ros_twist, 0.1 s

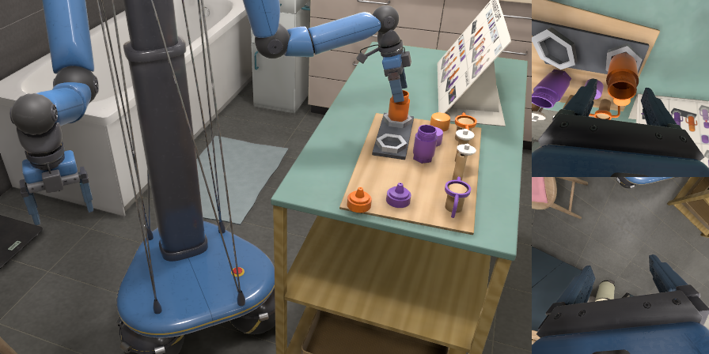R 481 -332 181, 0 0 -100, 0 100 0, 94. L 212 650 125, 18 23 -96, -78 63 1, 77. Base. Camera 1465 -259 886, -76 29 -58, 37 93 -2

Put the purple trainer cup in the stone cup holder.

right_twist: {linear: {x: 0.000, y: 0.000, z: 0.000}, angular: {x: 0.00, y: 0.00, z: 0.00}}
right_gripper: {position: 0.094}
left_twist: {linear: {x: 0.143, y: -0.042, z: 0.142}, angular: {x: 0.01, y: -0.04, z: -0.26}}
left_gripper: {position: 0.077}
cmd_vel: {linear: {x: 0.000, y: 0.000}, angular: {z: 0.00}}
